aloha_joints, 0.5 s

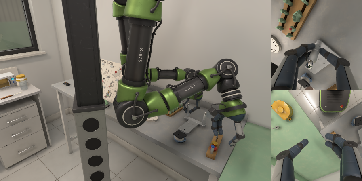R joints 0 -16 129 -42 -105 -108, 351 -290 222, 0 0 -100, -8 100 0, 45, tips 0 -31 145, 12 30 147, -12 30 147. L joints -10 -1 90 9 -62 161, 468 145 65, -19 8 -98, 88 -43 -20, 10, tips 0 14 145, 12 -13 146, -12 -13 146. Torso joints 826. Base. Camera -89 -716 639, 22 88 -41, 97 -24 0
[-0.172, -0.020, 1.573, 0.158, -1.082, 2.818, 0.08, 0.000, 0.014, 0.145, 0.012, -0.013, 0.146, -0.012, -0.013, 0.146, -0.007, -0.278, 2.251, -0.726, -1.826, -1.892, 0.35, 0.000, -0.031, 0.145, 0.012, 0.030, 0.147, -0.012, 0.030, 0.147, 0.826, 0.000, 0.000, 0.000]

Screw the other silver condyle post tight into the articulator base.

[-0.174, -0.016, 1.553, 0.158, -1.067, 2.817, 0.00, 0.000, 0.002, 0.140, 0.012, -0.004, 0.142, -0.012, -0.004, 0.142, -0.007, -0.278, 2.251, -0.725, -1.826, -1.892, 0.35, 0.000, -0.031, 0.145, 0.012, 0.031, 0.147, -0.012, 0.030, 0.147, 0.826, 0.000, 0.000, 0.000]
